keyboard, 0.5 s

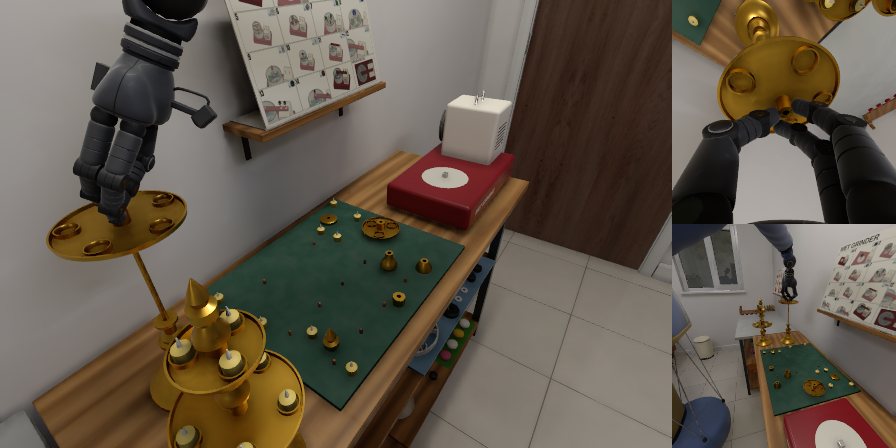R -292 223 394, -43 85 -29, 9 -27 -96, 1, tips 0 -16 177, 15 18 178, -15 -4 173. Base. Camera 1373, -3 57 82, 100 5 0

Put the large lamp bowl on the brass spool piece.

> a1 f57 x1
